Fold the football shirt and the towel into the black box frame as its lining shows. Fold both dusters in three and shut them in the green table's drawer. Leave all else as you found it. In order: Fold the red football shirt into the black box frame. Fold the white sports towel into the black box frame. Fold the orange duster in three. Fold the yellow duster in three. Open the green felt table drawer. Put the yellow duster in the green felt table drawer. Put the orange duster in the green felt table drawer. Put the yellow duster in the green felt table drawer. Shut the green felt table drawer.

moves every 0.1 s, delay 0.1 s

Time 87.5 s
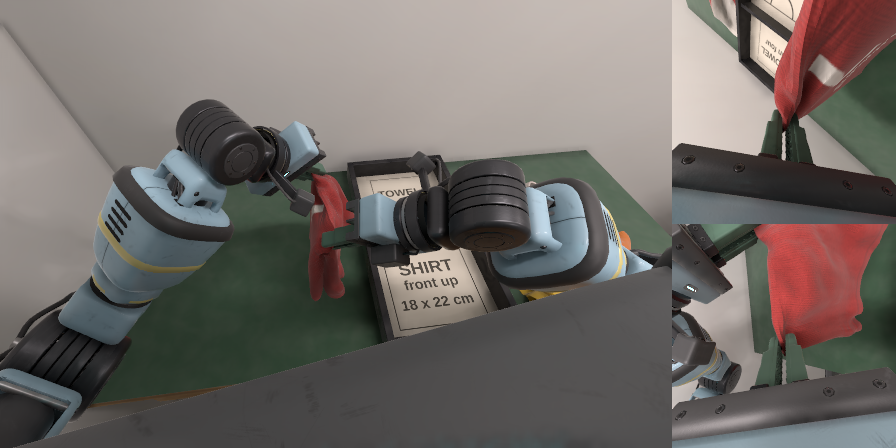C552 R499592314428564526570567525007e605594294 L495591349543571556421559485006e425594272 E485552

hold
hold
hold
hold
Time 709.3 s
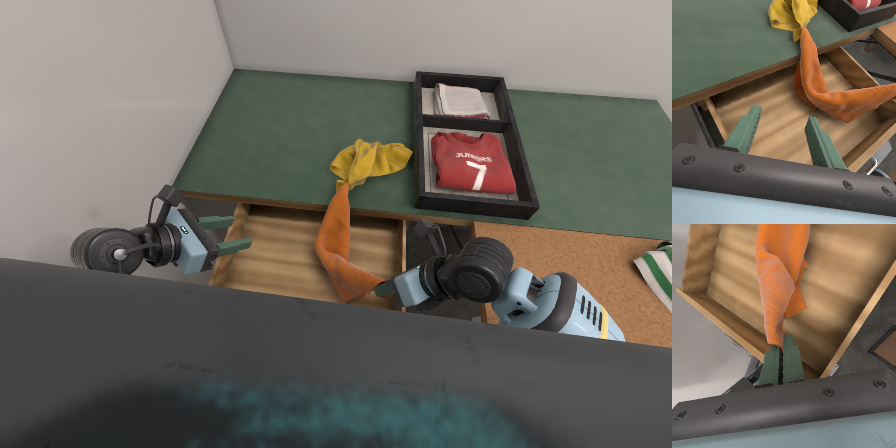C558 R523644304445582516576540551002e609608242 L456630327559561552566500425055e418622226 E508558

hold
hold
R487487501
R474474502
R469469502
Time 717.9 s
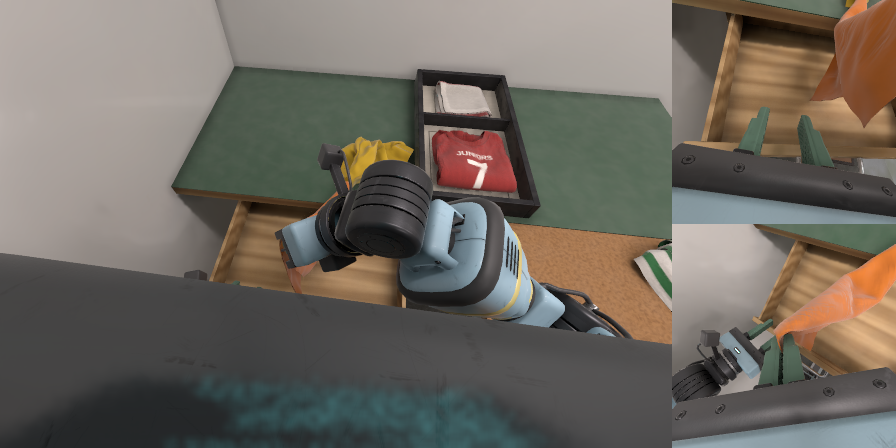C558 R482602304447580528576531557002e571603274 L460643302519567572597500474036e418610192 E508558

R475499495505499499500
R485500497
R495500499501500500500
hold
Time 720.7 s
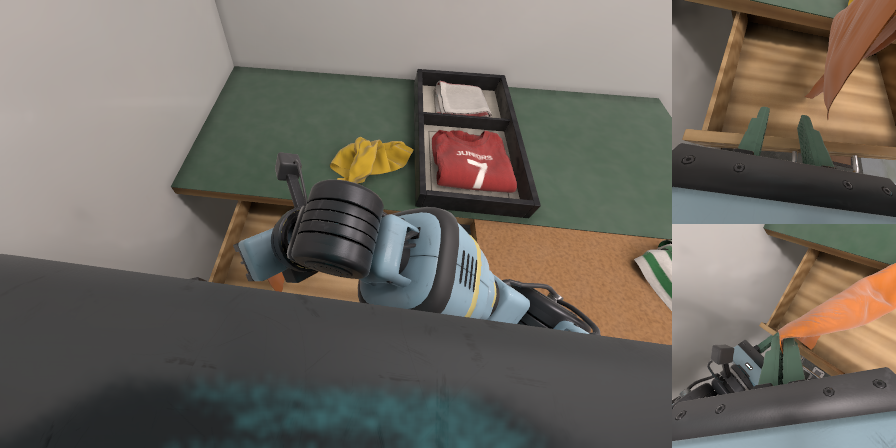C558 R474602302448579532576526559002e565603275 L460642299516567573598500479036e409609195 E508558

Le468496526
L500500500e469495527
Le471495529
Le473494530
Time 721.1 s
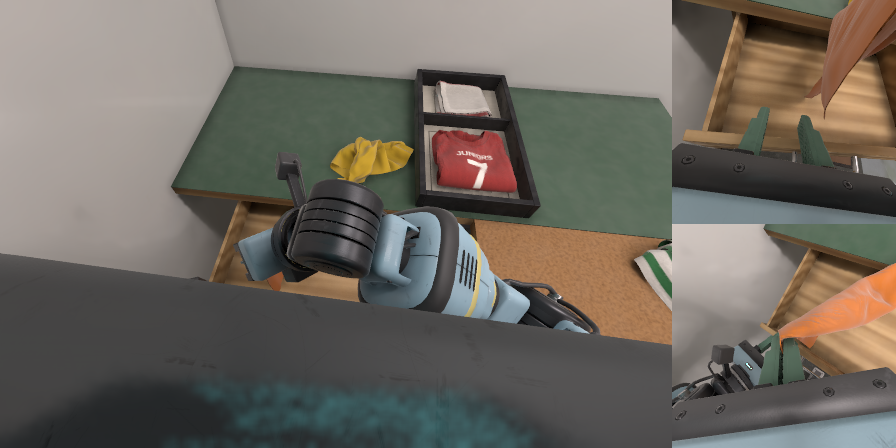C558 R474602303448579532576526559002e565603275 L461642299516567573598500478036e396607206 E508558

L499500501500500500500
hold
hold
hold
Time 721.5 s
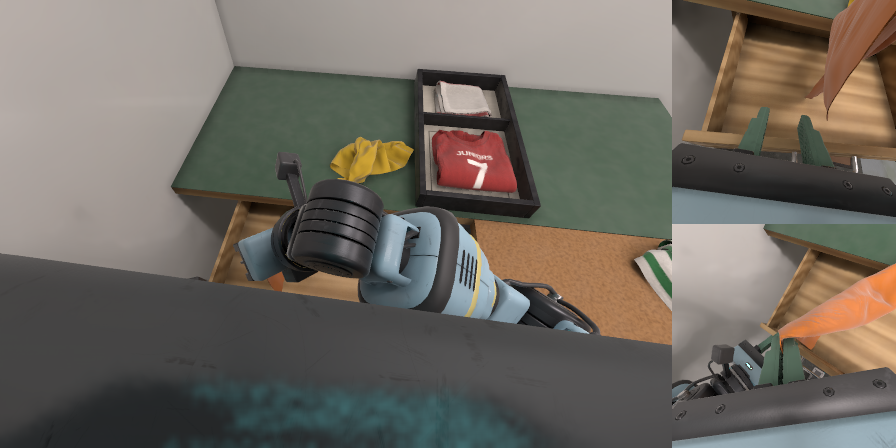C558 R474602303448579532576526559002e565603275 L461642299516567573598500479036e396607206 E508558

hold
hold
hold
hold
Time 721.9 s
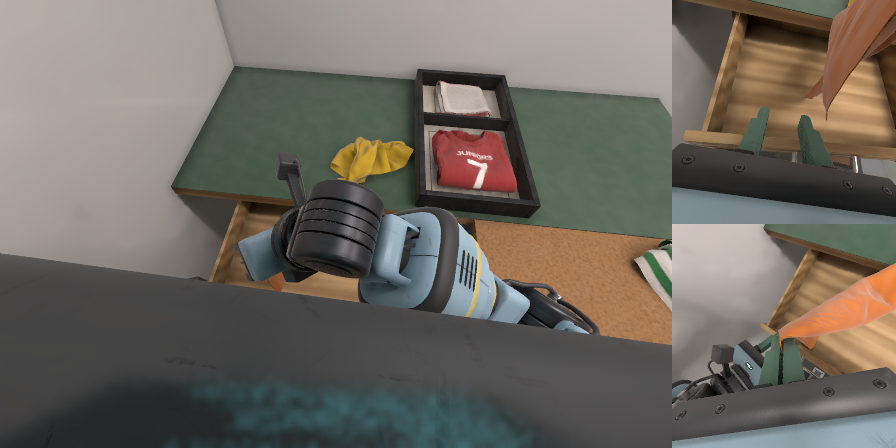C558 R474602303448579532576526559002e565603275 L461641299516567573598500479036e396607206 E508558

hold
hold
Le511502489
Le522504479
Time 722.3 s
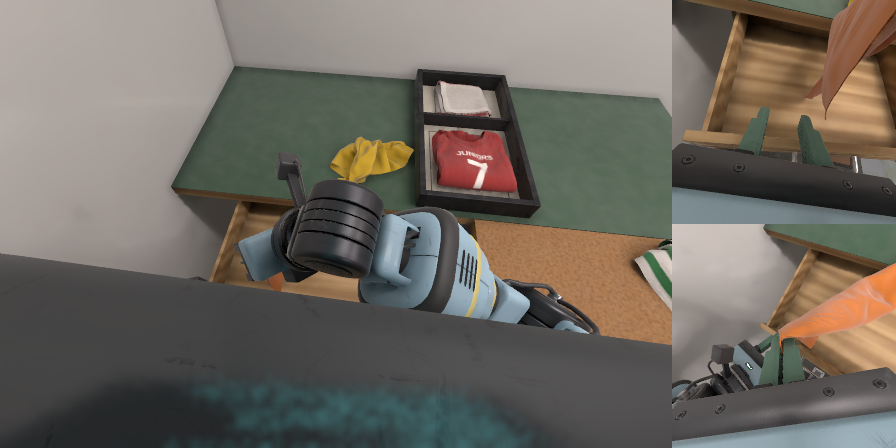C558 R474602303448579532576526559002e565603275 L461642299516567573598500479036e396607206 E508558

Le526503477
Le527503479
Le527502480
L500501499
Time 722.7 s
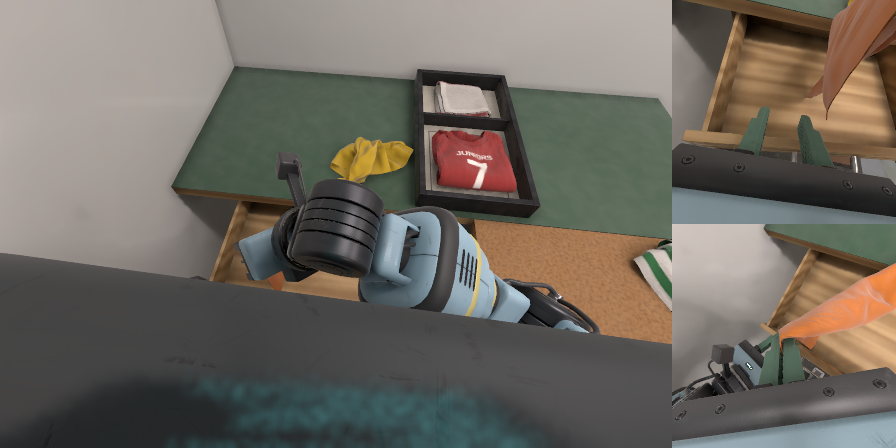C558 R474602303448579532576526559002e565603275 L461642299516567573598500479036e410609195 E508558

Le508500494
hold
hold
hold
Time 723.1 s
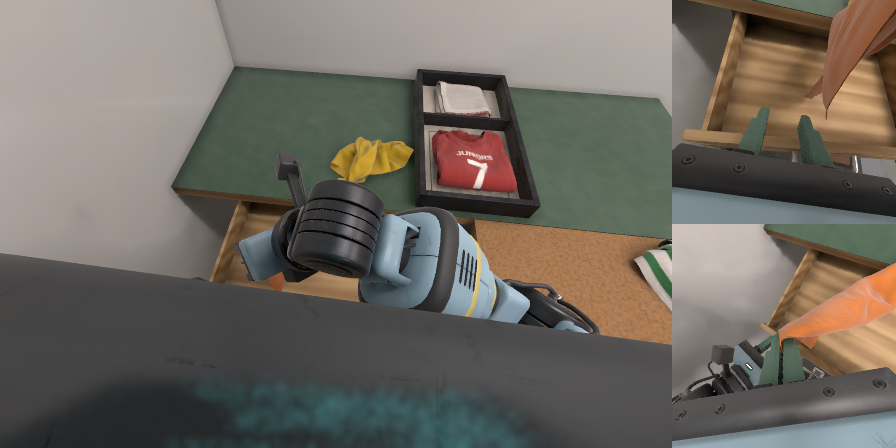C558 R474602303448579532576526559002e565603275 L461642299516567573598500479036e412609193 E508558

hold
R497501506
R494502511
R493502514
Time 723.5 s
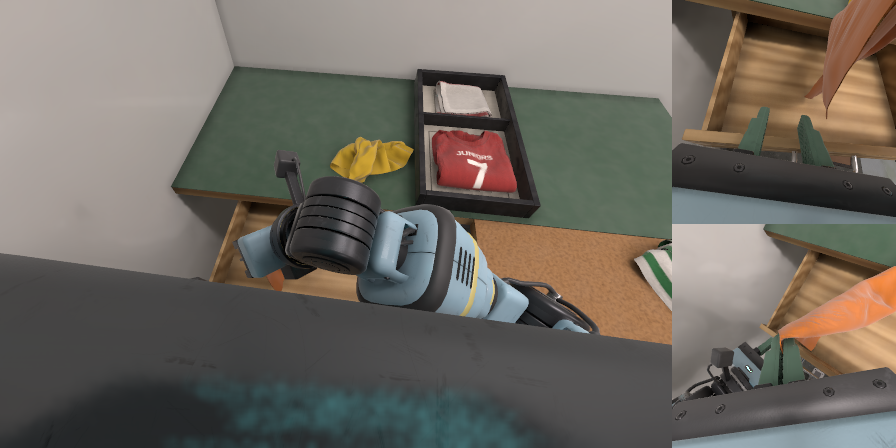C558 R472602305448579532576526559002e564602275 L461642299516567573598500479036e412609194 E508558

R492502513
R490501509
R486501504
R484501502
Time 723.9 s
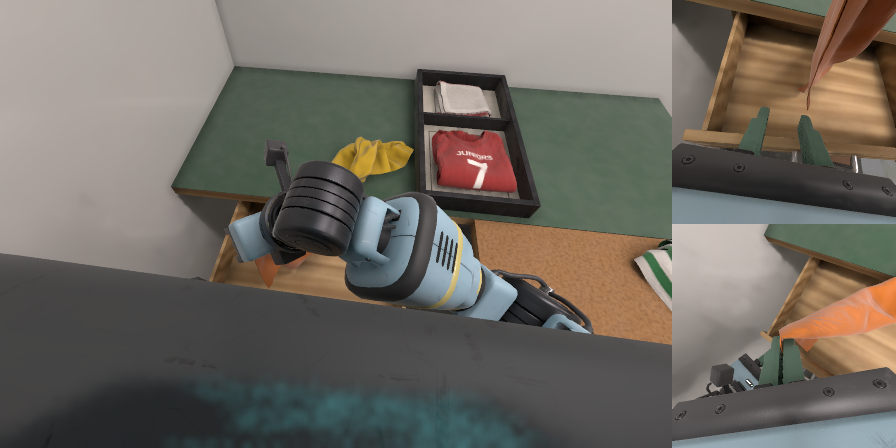C558 R468603309448579532576526559002e560601277 L461642299516567573598500479036e412609194 E508558

R484501502
R484500502
R486501502
R492501501
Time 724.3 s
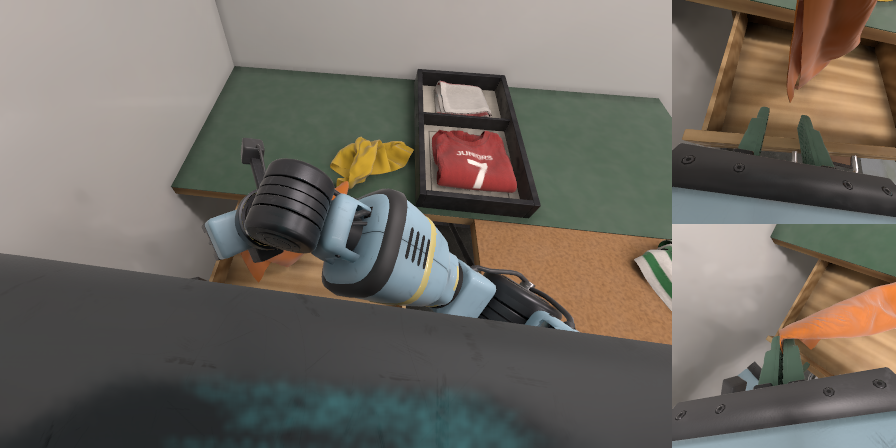C558 R461603310448579532576526559002e555599277 L461642299516567573598500479036e412609194 E508558

R497500500
hold
hold
hold
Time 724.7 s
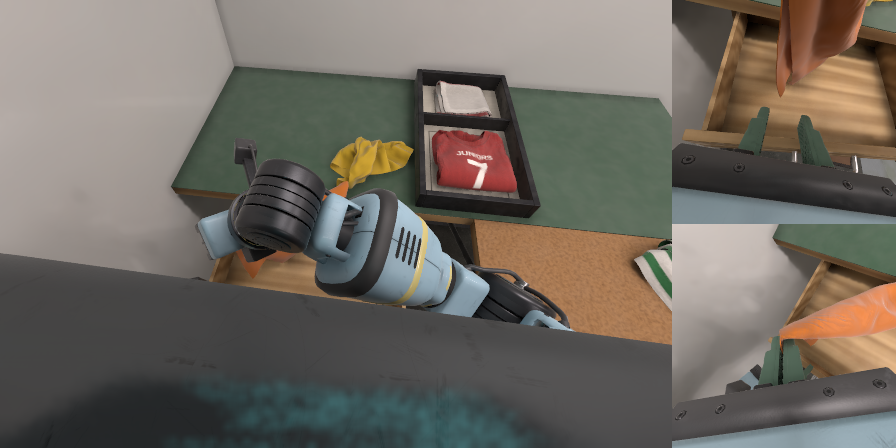C558 R460603310448579532576526559002e554599277 L461642299516567573598500479036e412609194 E508558

hold
hold
hold
hold
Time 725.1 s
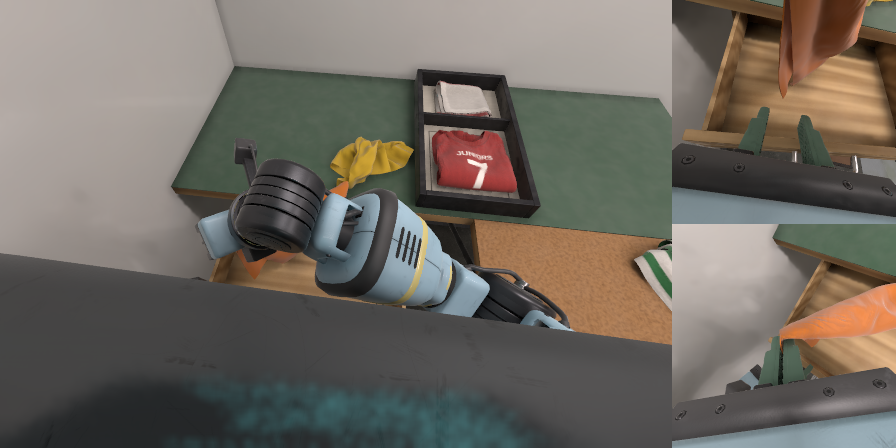C558 R460603310448579532576526559002e554599277 L461642299516567573598500479036e412609194 E508558

hold
hold
hold
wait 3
L500498506500500500504
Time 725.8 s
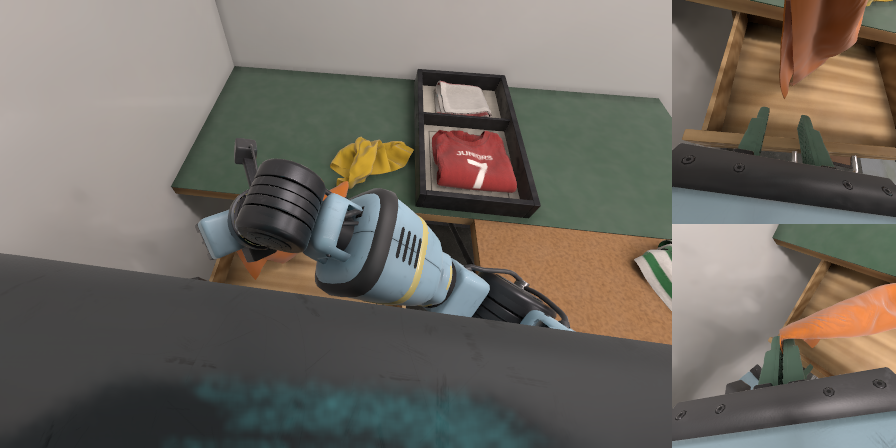C558 R460603310448579532576526559002e554599277 L461642299516567573598500479036e412609194 E508558

L500497512500500500506
L500497515
L501498514
L502501515
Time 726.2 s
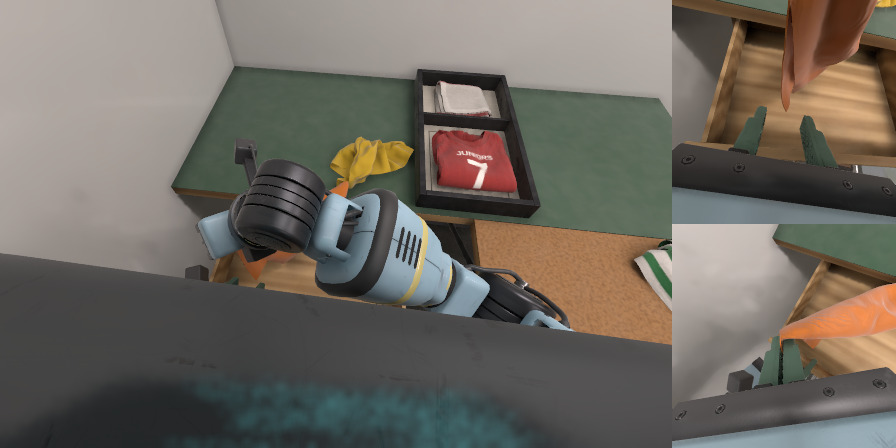C558 R460603310448579532576526559002e554599277 L461641305516567573598500479042e412612199 E508558

L504505516
L505507517
L505507516
L503504510
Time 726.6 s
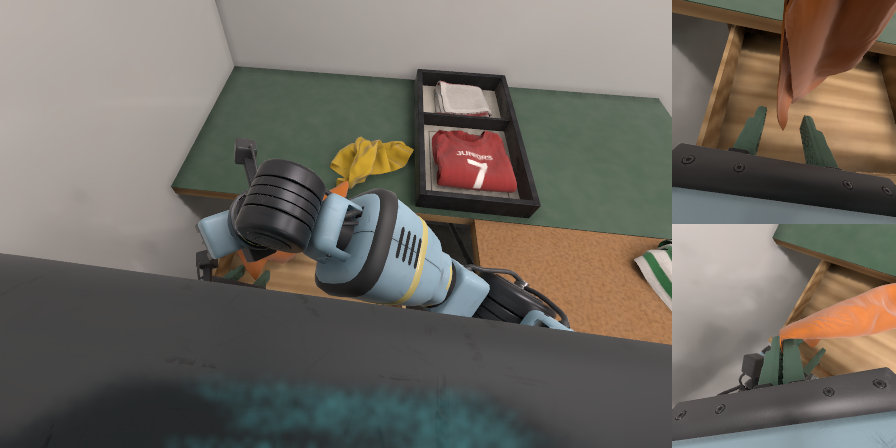C558 R460603310448579532576526559002e554599277 L463643312516567573598500479042e414616206 E508558

hold
hold
hold
L500500500500500500460
L500500500500500500460
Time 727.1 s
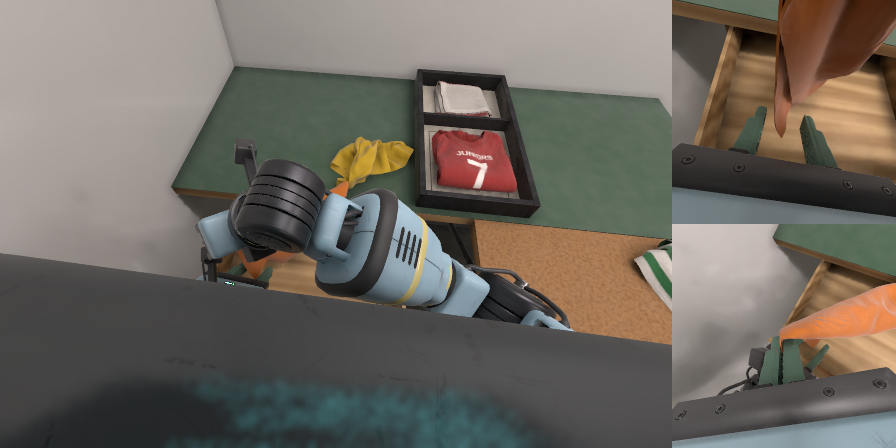C558 R460603310448579532576526559002e554599277 L463643313516567573598500479042e415617207 E508558

L500500500500500500460
hold
hold
hold
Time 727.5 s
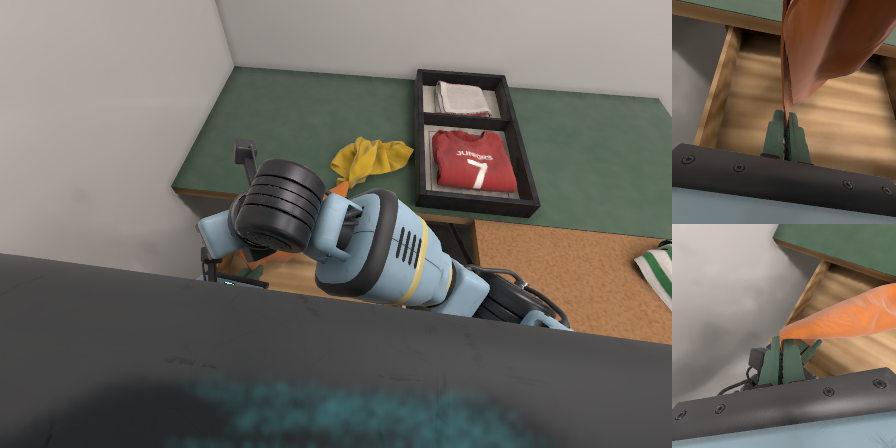C558 R460603310448579532576526559002e554599277 L463643313516567573598500479002e415617207 E508558

hold
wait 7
R513498506504499495500 L501494509502502504500
R526496511508498490500 L501489518503505508500
R532496514509497489500 L501487522503506509500
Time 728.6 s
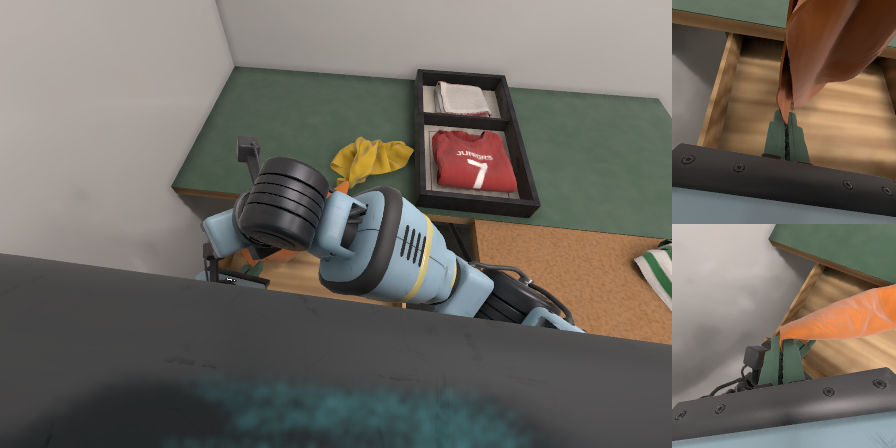C558 R464603312451580535577520561002e555599278 L463642316515566574597504476002e415617209 E508558

R532497514509497488500 L502487521503506509500
R531497512509498488500 L502487520504505509500
R531496512509498488500 L501487521504505509500
R531496513508498489500 L501487521504506509500
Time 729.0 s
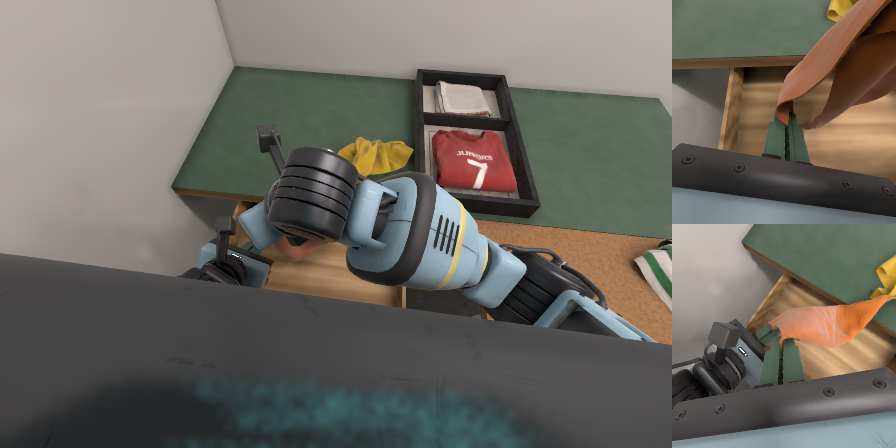C558 R479601318465582546575495565002e566593284 L464635326512564576593521468002e414620223 E508558

R531497514508498489500 L501486521504506509500
R530497513509497488500e522486508 L501487520504506509500
R529496512509498489500e521486507 L501488519504505508500
R518498507505499493500 L501493512502503505500
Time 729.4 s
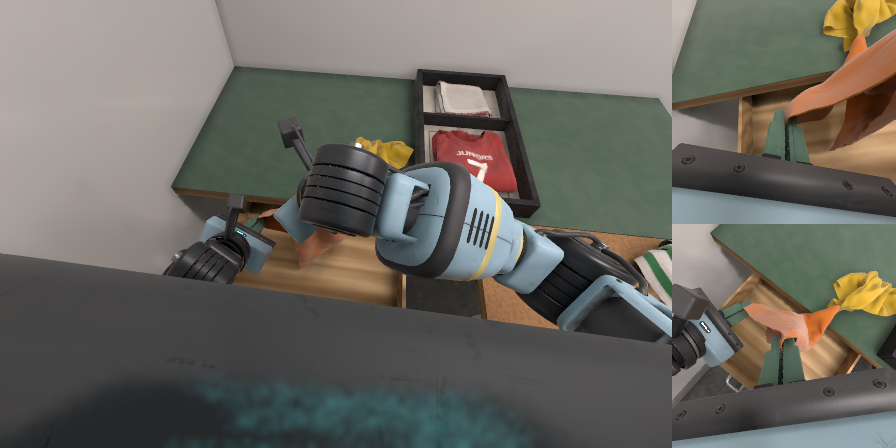C558 R493599324477580556571474566002e575587287 L464630335510561579586534462002e412621234 E508558

hold
L500499500
hold
L500500500
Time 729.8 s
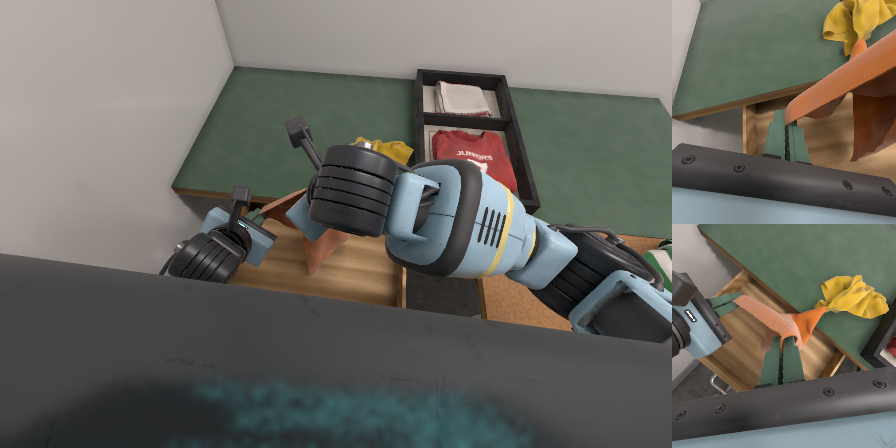C558 R494599324479580557570472566002e576587287 L464629336510561579585536461002e412621236 E508558

hold
hold
hold
hold
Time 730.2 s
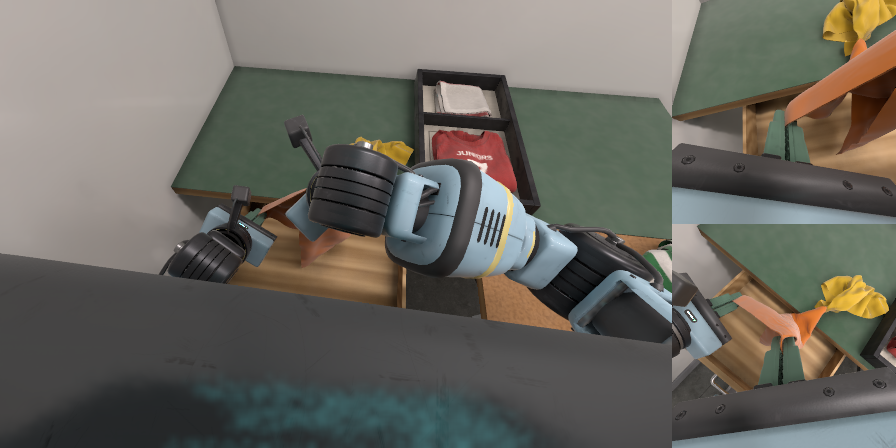C558 R494599324479580556570472566002e576587287 L464629336510561579585536461002e412621236 E508558

hold
hold
hold
hold
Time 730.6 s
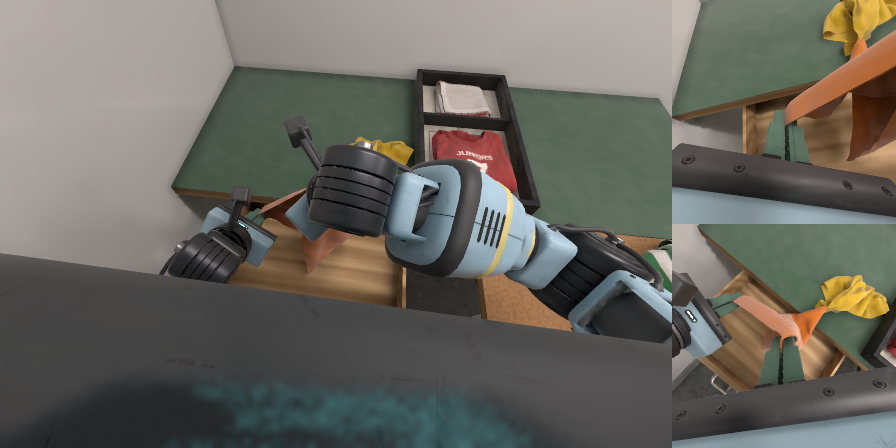C558 R494599324479580556570472566002e576587287 L464629336510561579585536461002e412621236 E508558

hold
hold
hold
hold
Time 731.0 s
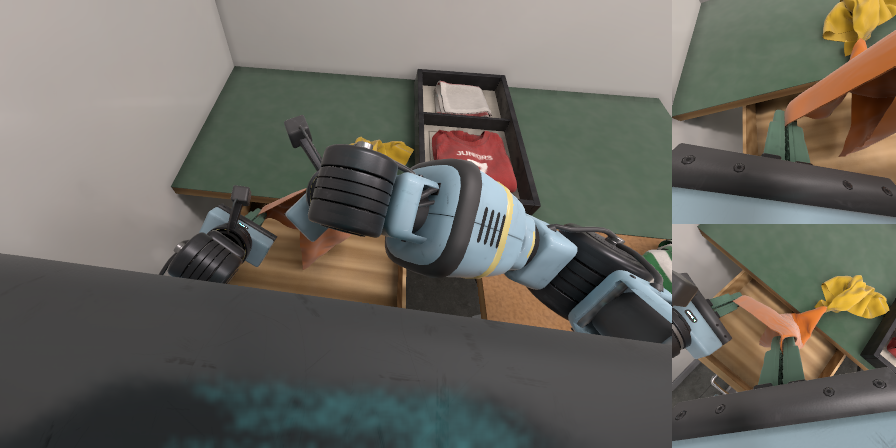C558 R494599324479580556570472566002e576587287 L464629336510561579585536461002e412621236 E508558

hold
hold
hold
hold
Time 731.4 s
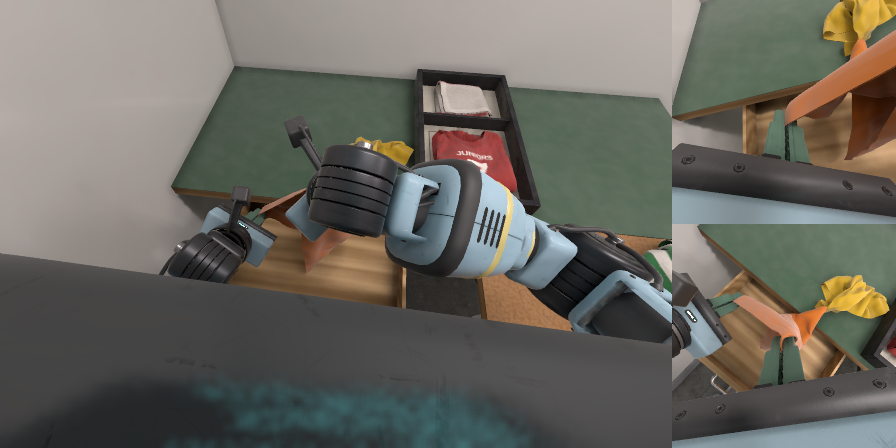C558 R494599324479580556570472566002e576587287 L464629336510561579585536461002e412621236 E508558

Le505502496
Le515505490
Le522506486
Le524506486
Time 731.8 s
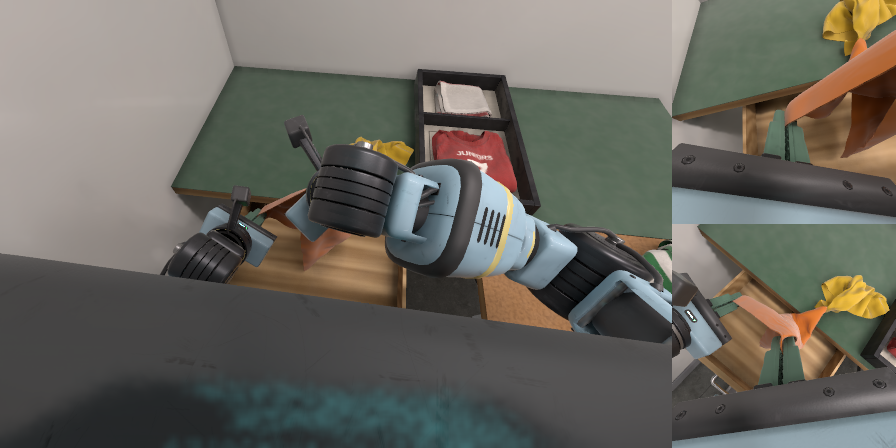C558 R494599324479580556570472566002e576587287 L464629336510561579585536461002e415621234 E508558

Le517504490
hold
hold
hold
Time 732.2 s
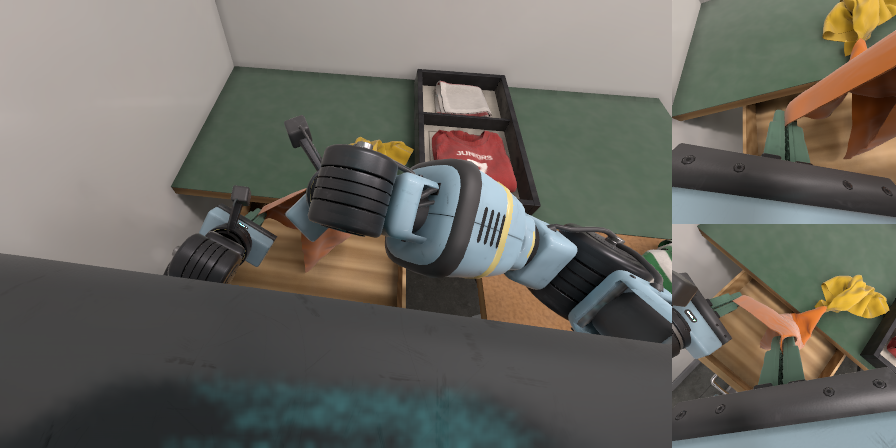C558 R494599324479580556570472566002e576587287 L464629336510560579585536462002e422623230 E508558

hold
hold
hold
R508497509504499496500 L502490507502503505500
R516494518507498491500 L505480514504506509500
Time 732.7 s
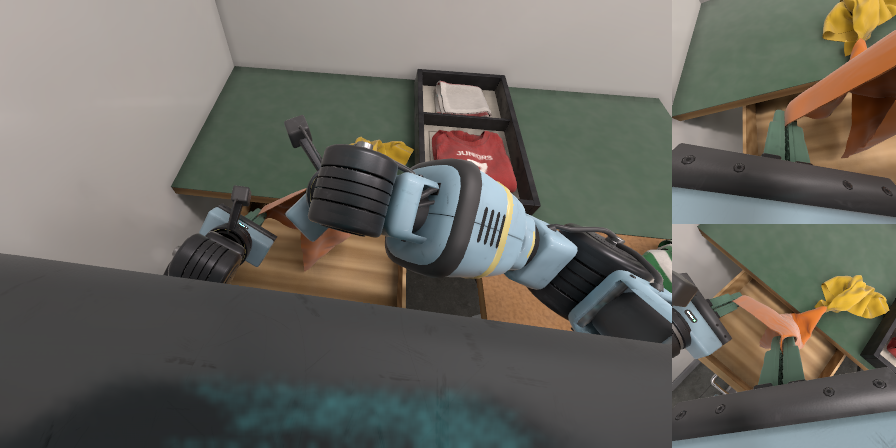C558 R494599325479580557570471566002e577586288 L464629336510560579584537461002e422623232 E508558

R520493522508498489500 L506475517504507511500
R520493521508498489500 L505476517504507511500
R519493520509498489500 L504476516505507510500
R518493521509498489500 L505476516505507510500
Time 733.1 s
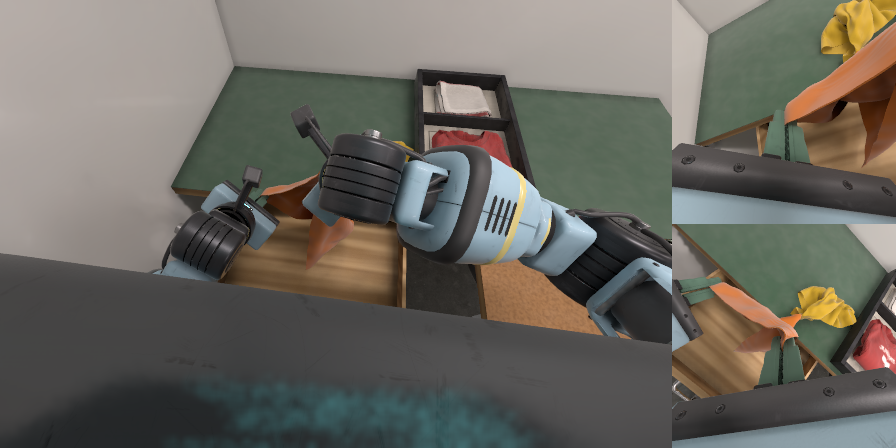C558 R503596334490574566561453563002e582580290 L466618343509557582573552456002e420622244 E508558

R519493521508497489500 L505475517505507511500
R518492520508497490500 L506475517504506511500
R516491519509498490500 L507474515504506510500
R513490517509498489500 L508473513504507510500
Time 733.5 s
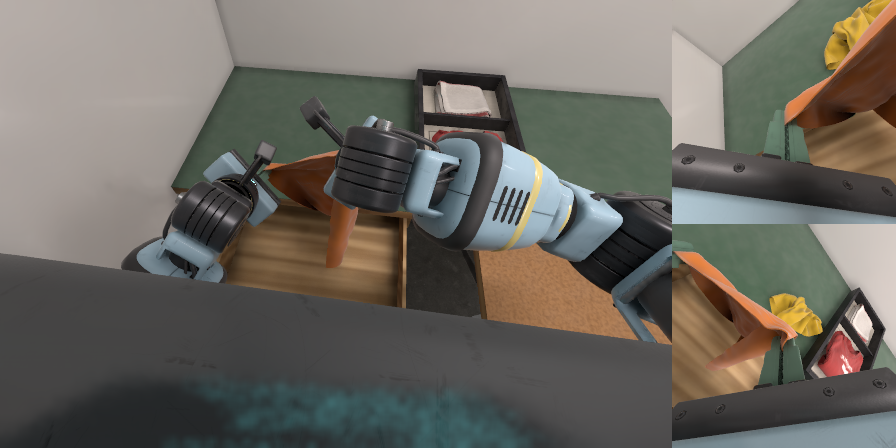C558 R510593343498566575550436558002e586574291 L469607350508552585559566453002e420619258 E508558

R512488516508498489500 L508472513505507510500
R512488515508498489500 L508471513505507510500
R513489516508498489500e507484504 L509471513504507511500
R513489516509498490500 L509471514504506511500
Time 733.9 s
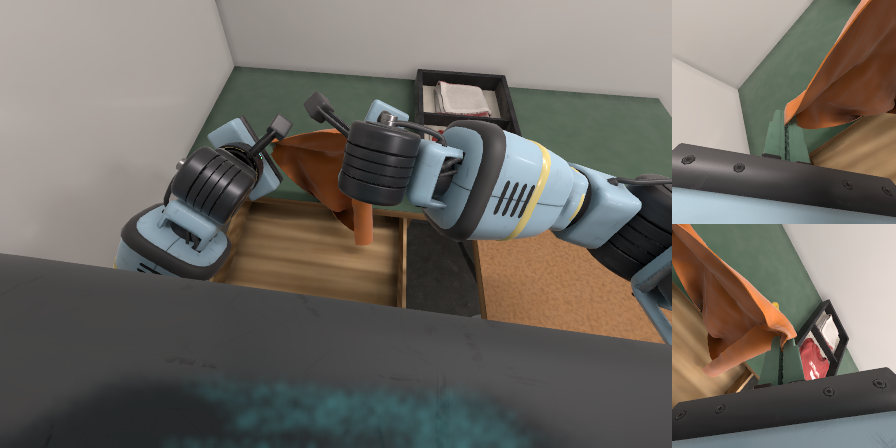C558 R515588349505557582538423551002e588570293 L472596355510548587545576453002e420616267 E508558

R512488516509497490500 L509472514505506510500
R511489514508498490500 L508474512504506509500
R507493509505499493500 L505483507502504506500
L502494502501502502500
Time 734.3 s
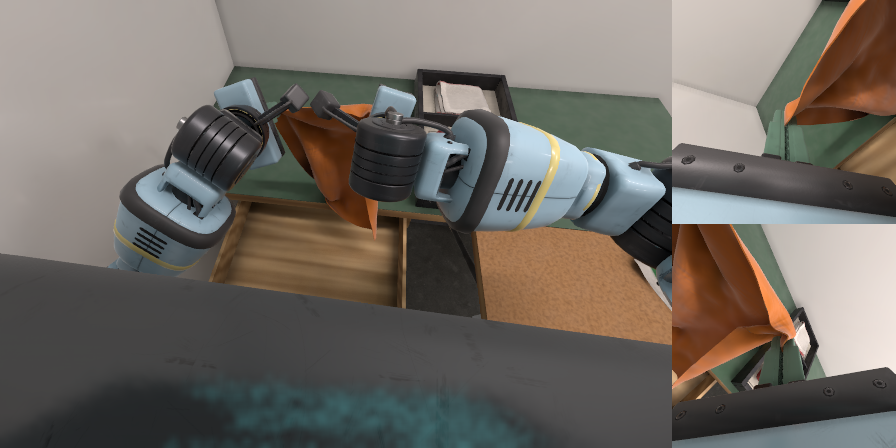C558 R521583356511544589523412541002e591564294 L476583362511544589527585455002e421609281 E508558

L500500500
hold
hold
hold
